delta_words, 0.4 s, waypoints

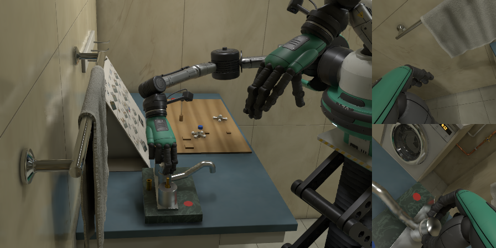R -27 567 1019, 0 100 0, 32 0 -95, 30, tips 16 23 125, 24 69 125, 6 69 125, -10 40 66, -22 39 59. L 182 268 733, 0 100 0, 89 0 45, 96, tips 15 12 123, 21 -106 124, 4 -106 125, -13 -107 122, -28 -104 102. Base. Camera 669, 2 39 92, 100 -5 0

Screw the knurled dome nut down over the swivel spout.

R left 1 down 1 cw 5 close 18t500514497i499494499m500495498r500500497l501500497 L right 0 tipaway 0 B500500500
